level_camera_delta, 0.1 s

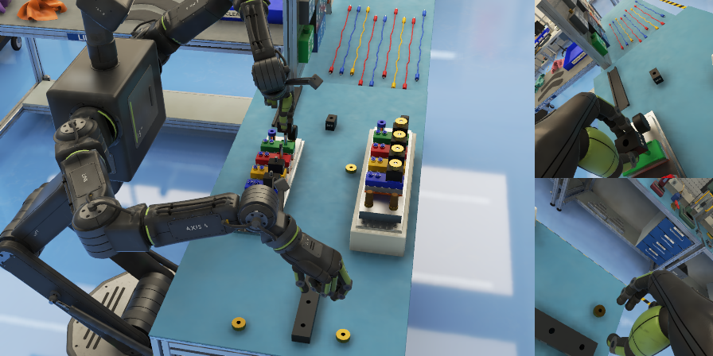R 66 989 921, 1 100 0, 98 -1 -21, 41, tips 15 19 124, 24 74 125, 6 75 125, -10 40 66, -22 39 59. L 13 986 1484, 2 100 2, -16 3 -99, 19, tips 15 -25 124, 24 -59 126, 7 -60 125, -10 -43 56, -22 -42 51. Base. Camera 1122, -2 62 79, 100 3 0

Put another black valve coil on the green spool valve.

R500500500500500500499t500500500i500499500m500500500r500500500l500500500 L500506500500500500485t502481495i498510497m499508497r500500500l500500500 B500500500
